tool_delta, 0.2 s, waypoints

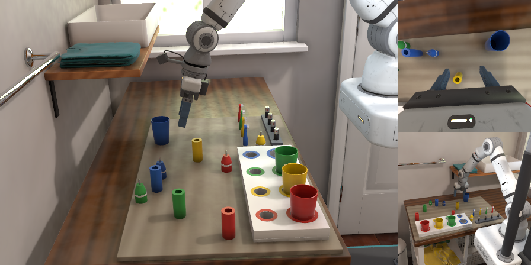R -62 438 1125, -27 96 -1, -1 0 100, 72. Base. Camera 570, -2 40 92, 100 4 0

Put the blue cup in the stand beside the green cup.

R530546512499504500500 B500500500
